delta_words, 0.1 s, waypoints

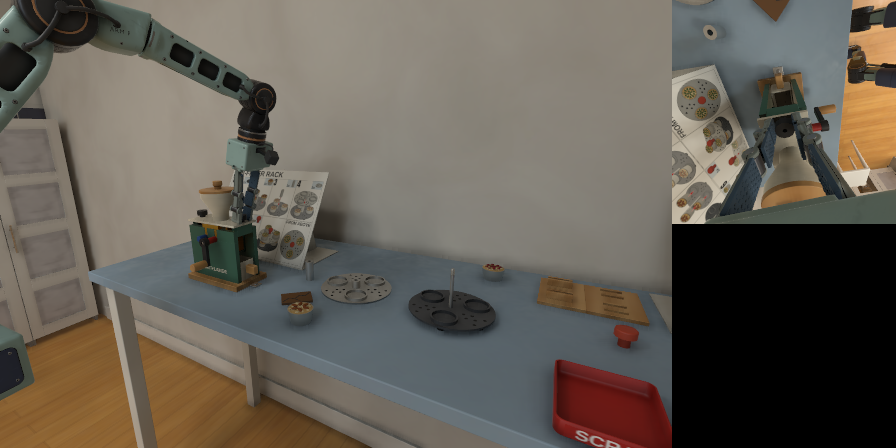R -237 183 851, -23 96 13, -45 1 -89, 26. Base. Camera 373, -1 25 97, 100 2 0

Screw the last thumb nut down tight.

R left 2 up 1 near 1 tipnear 1 cw 30 close 8 B501500500
